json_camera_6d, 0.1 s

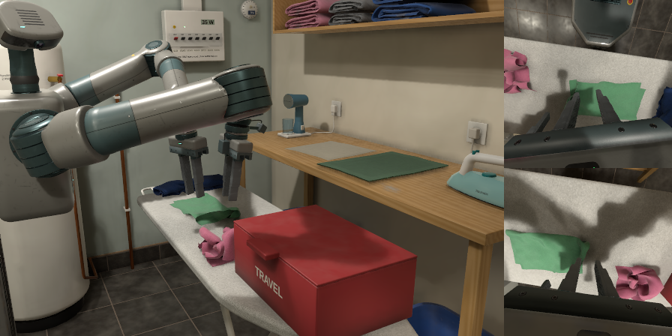R -64 75 1296, -12 96 24, 45 27 -85, 33. L -169 69 1330, 11 95 28, -68 -14 72, 40. Base. Camera 1369, -2 -97 -25
{"right": {"position": [-0.064, 0.075, 1.296], "rotation": [0.884, -0.008, 0.468, 0.452, 0.269, -0.850], "gripper": 0.033}, "left": {"position": [-0.169, 0.069, 1.330], "rotation": [-0.722, 0.269, -0.638, -0.684, -0.137, 0.716], "gripper": 0.040}, "base": [0.000, 0.000, 0.000]}

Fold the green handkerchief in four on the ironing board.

{"right": {"position": [-0.087, 0.079, 1.292], "rotation": [0.887, -0.043, 0.461, 0.454, 0.273, -0.848], "gripper": 0.033}, "left": {"position": [-0.194, 0.060, 1.367], "rotation": [-0.605, 0.266, -0.750, -0.789, -0.071, 0.611], "gripper": 0.044}, "base": [0.000, 0.000, 0.000]}
